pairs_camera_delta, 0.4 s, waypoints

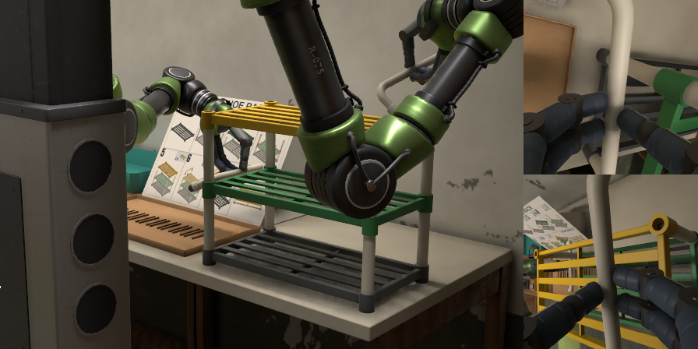R 263 -182 1397, -22 51 83, 61 74 -29, 6, tips 0 -13 144, 12 10 145, -12 10 145. L -51 -14 1767, 39 92 -7, 73 -36 -58, 6, tips 0 13 143, 12 -10 146, -12 -10 146. Base. Camera 541, 1 -97 -22

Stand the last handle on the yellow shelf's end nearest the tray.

R: position x=-4 y=+2 z=-5 rotation rx=+6.9 ry=-8.9 rz=+12.7 grip=-6 thumb thumb_x=+0 thumb_y=+27 thumb_z=-14 index index_x=+0 index_y=-26 index_z=-15 middle middle_x=+0 middle_y=-27 middle_z=-16 | L: position x=-3 y=-65 z=-20 rotation rx=-12.1 ry=+1.5 rz=-15.7 grip=-6 thumb thumb_x=+0 thumb_y=-30 thumb_z=-18 index index_x=+0 index_y=+24 index_z=-13 middle middle_x=+0 middle_y=+25 middle_z=-14 | base forward=+0 left=+0 turn_left=+0.0
